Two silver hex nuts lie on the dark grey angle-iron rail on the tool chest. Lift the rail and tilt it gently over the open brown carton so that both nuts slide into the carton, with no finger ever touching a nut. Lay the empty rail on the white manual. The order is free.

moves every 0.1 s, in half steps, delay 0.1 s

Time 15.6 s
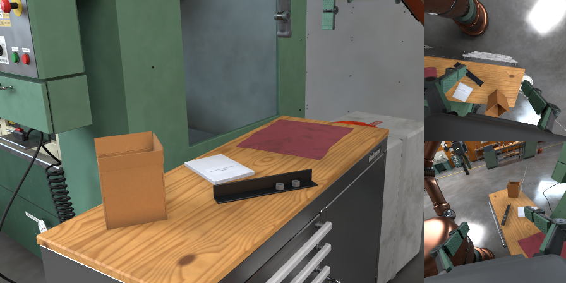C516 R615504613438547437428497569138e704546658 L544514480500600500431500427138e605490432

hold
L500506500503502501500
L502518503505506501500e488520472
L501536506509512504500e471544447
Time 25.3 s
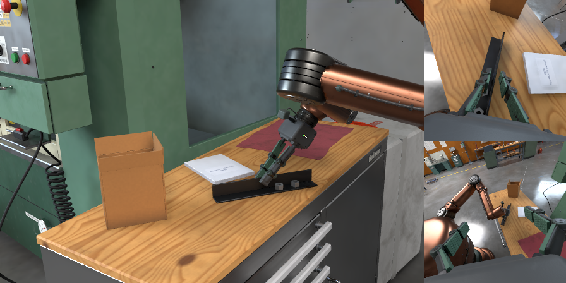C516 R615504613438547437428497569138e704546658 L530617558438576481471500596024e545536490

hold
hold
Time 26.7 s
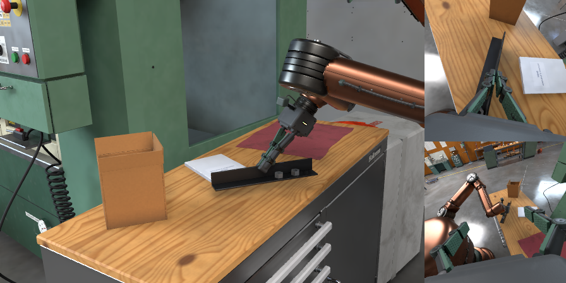C516 R615504613438547437428497569138e704546658 L530607558439577480471502596005e546531488

Le504490502
hold
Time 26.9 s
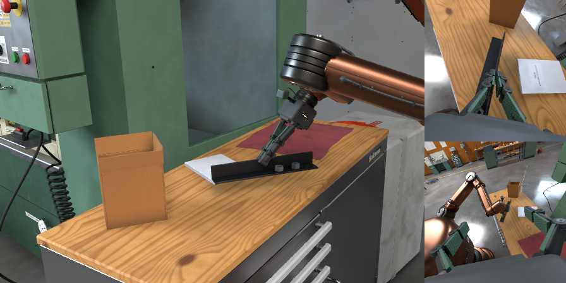C516 R615504613438547437428497569138e704546658 L530604558439577479471503596005e547529489

hold
hold
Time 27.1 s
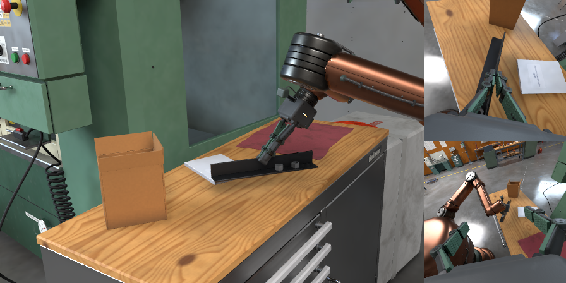C516 R615504613438547437428497569138e704546658 L530603558439576479472504596005e547529489

L502480499
L500460500
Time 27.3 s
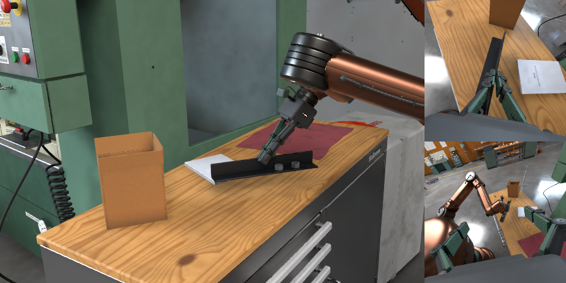C516 R615504613438547437428497569138e704546658 L530603558439576479472503596005e547529489

L492430498498504501500
L484408496498506501500
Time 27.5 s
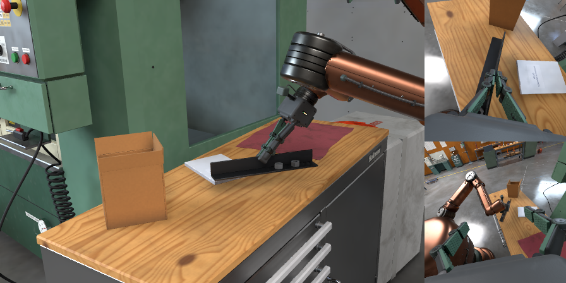C516 R615504613438547437428497569138e704546658 L530601558439576479472504596005e547528488

L465390493498510501500e514460457
L447386490498514501500e514462450
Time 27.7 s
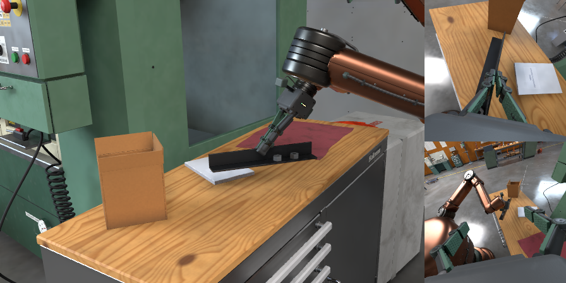C516 R615504613438547437428497569138e704546658 L528593558438576480473504596005e548525486

L425390487498518501500e512472442
L409400484498520504500e509482441
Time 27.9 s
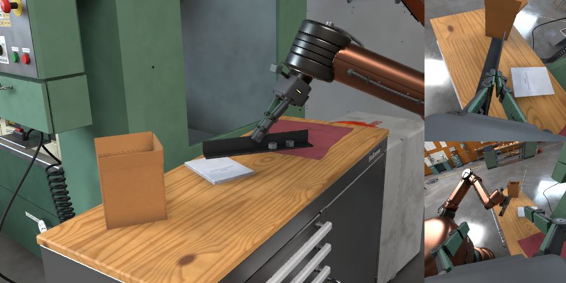C516 R615504613438547437428497569138e704546658 L526586557438576481476504597005e549522481

L397414480498520504500e507490442
L390426479499520503500
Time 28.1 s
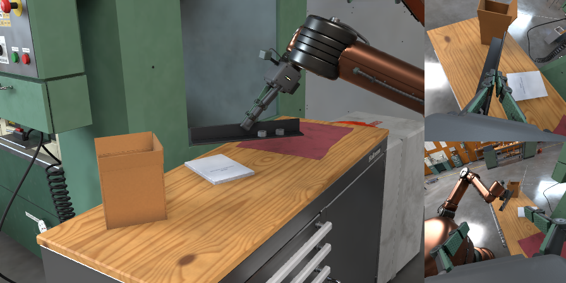C516 R615504613438547437428497569138e704546658 L516575556437576486483505599005e550520476

L382438477500520504500
L377448478500522504500
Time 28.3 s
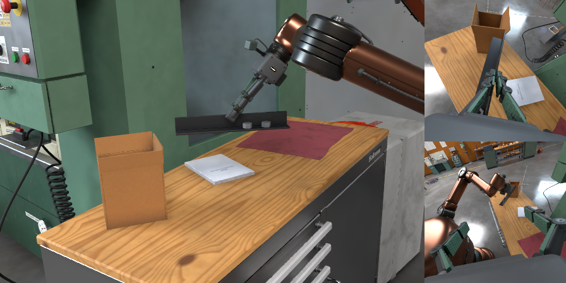C516 R615504613438547437428497569138e704546658 L507569554436576490490505599005e551520471

L375458477500522504500
L373466478502522503500
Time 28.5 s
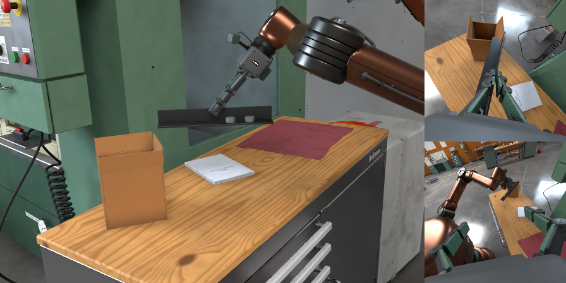C516 R615504613438547437428497569138e704546658 L496564552435576494497505600005e551521467

L372474476502522503500e497514479
L370478477503522505500e496514486
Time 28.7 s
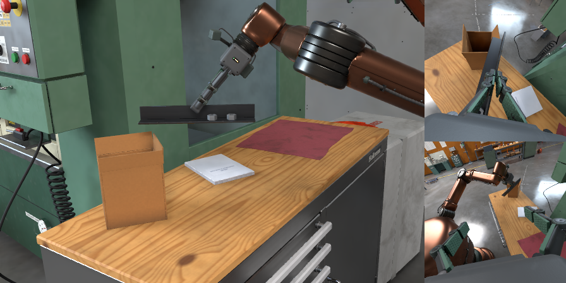C516 R615504613438547437428497569138e704546658 L484562550435576499504505600005e550522464

L370484477503522505500e494516494
L370490477505522504500e491518505
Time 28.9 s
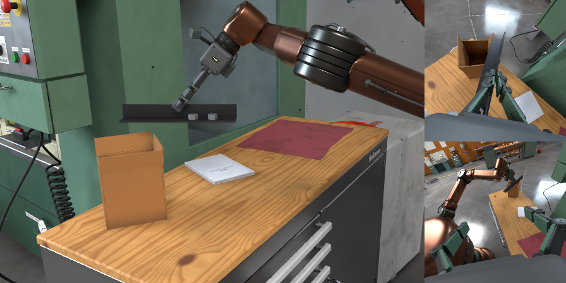C516 R615504613438547437428497569138e704546658 L472560548434575504511504599005e550524463

L370498477505520504500e489524513
L373502478507520503500e486524527
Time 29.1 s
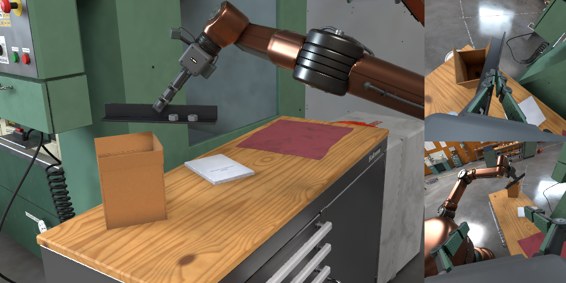C516 R615504613438547437428497569138e704546658 L460560546434575510518502598005e549525463

L382506482508518505500e485524534
L395506483508516505500
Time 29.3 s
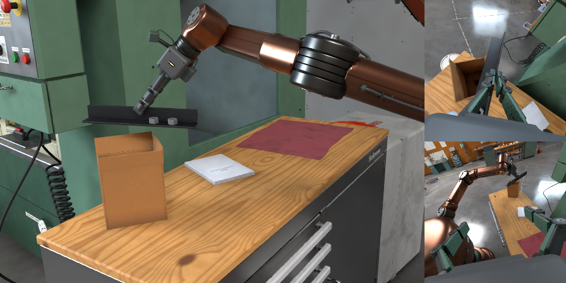C516 R615504613438547437428497569138e704546658 L451560544435575514523501597005e548528465

L421506489505512504500
L447504492504508502500
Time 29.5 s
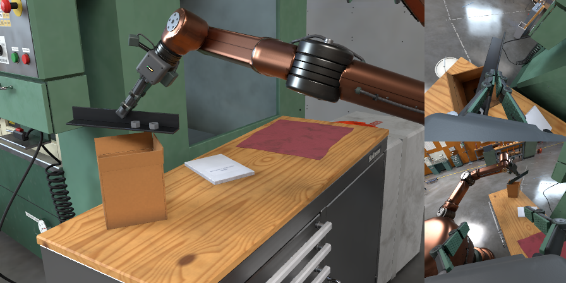C516 R615504613438547437428497569138e704546658 L438562542436574521530498595005e547530468

L471498499
hold
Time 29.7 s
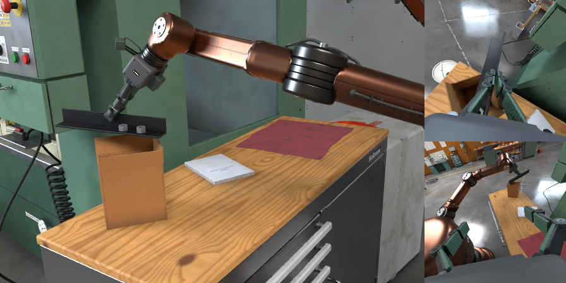C516 R615504613438547437428497569138e704546658 L432563540437574524533497594005e546532472

L501492502
hold
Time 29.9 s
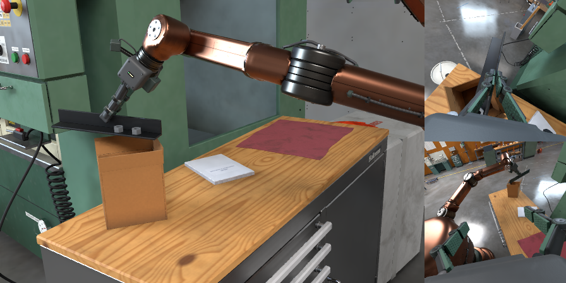C516 R615504613438547437428497569138e704546658 L430563540437573525533497594005e545532474

L505494501501500502500
hold
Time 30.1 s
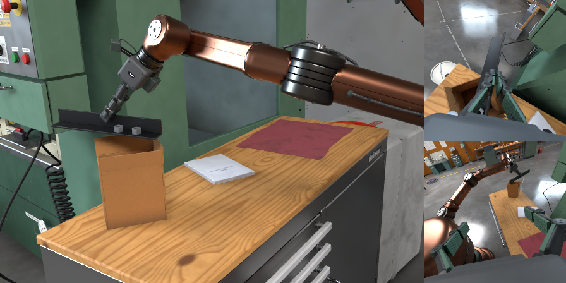C516 R615504613438547437428497569138e704546658 L431563540436573525533497594005e545532474

hold
L503492498503500501500
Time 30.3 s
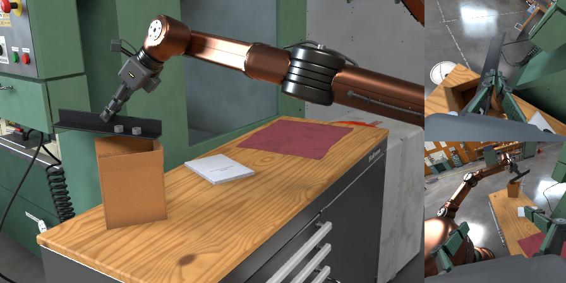C516 R615504613438547437428497569138e704546658 L431563541436573525533497594005e545532473

L502490496506500499500
L501490495511500498500
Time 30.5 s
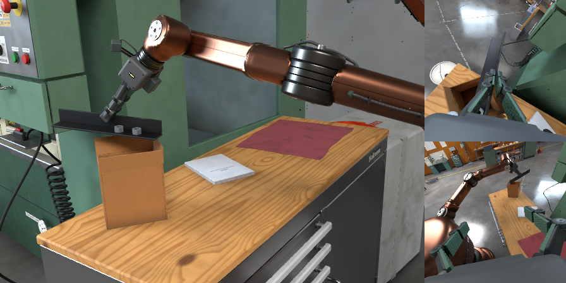C516 R615504613438547437428497569138e704546658 L431563541436573526533496594005e545532473

L502488492516500495500
L501488490520502495500
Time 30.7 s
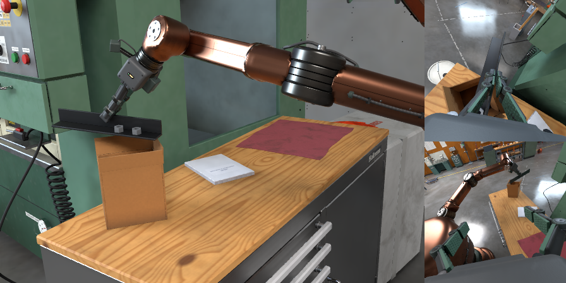C516 R615504613438547437428497569138e704546658 L430563540437573528533493594005e545533472

L501488490524502493500
L501488490524502493500
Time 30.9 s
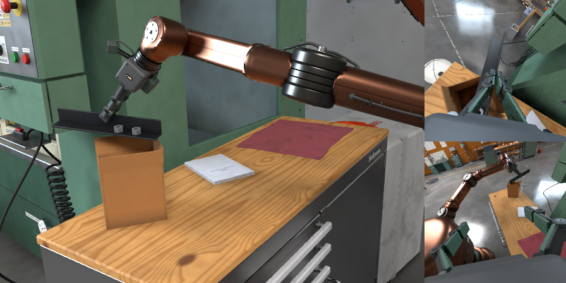C516 R615504613438547437428497569138e704546658 L430563540438572532534487593005e545533471

L500488488524500493500
L500488488525500492500
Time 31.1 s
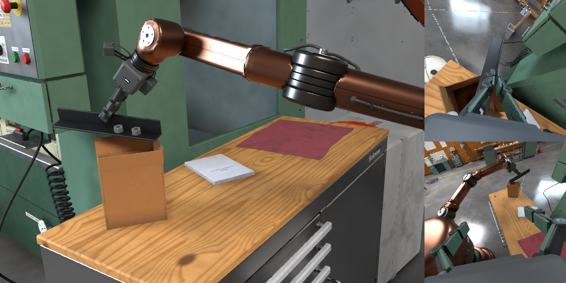C516 R615504613438547437428497569138e704546658 L430563539440571537534481592005e545534469

L500490488525502492500
L499488487525502492500
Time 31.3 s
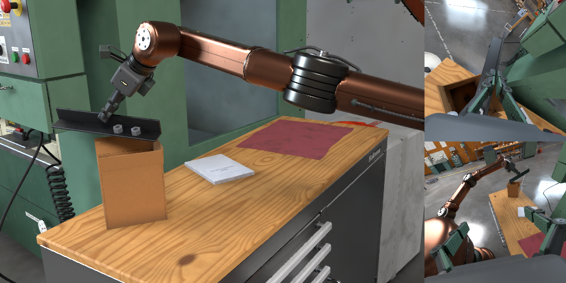C516 R615504613438547437428497569138e704546658 L430562538442569543533471590005e545535467

L498490485525500492500
L499490487525500492500
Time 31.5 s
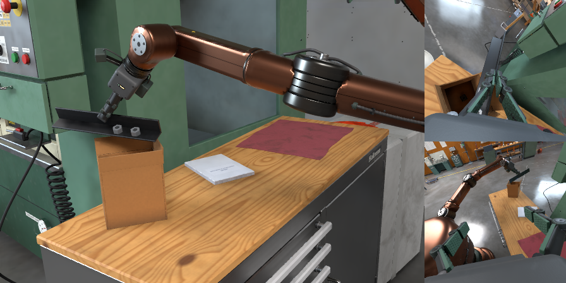C516 R615504613438547437428497569138e704546658 L429562537445567549533463587005e545536465

L499492487524502493500
L500492488522502494500
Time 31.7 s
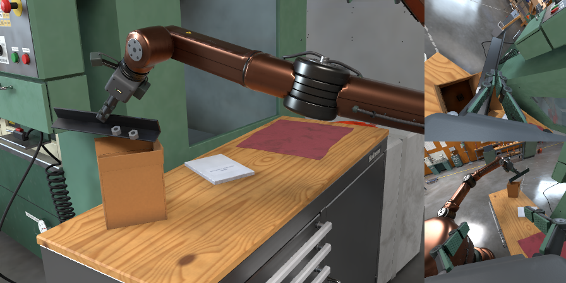C516 R615504613438547437428497569138e704546658 L429562536447565555532456584005e545537464

L500492488519500493500
L502492492516500495500
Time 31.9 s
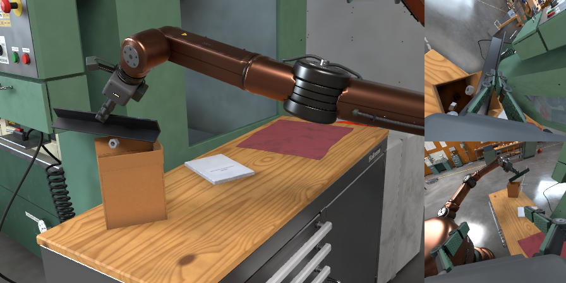C516 R615504613438547437428497569138e704546658 L429562535448562559532451581005e545538463

L502492492512500497500
hold
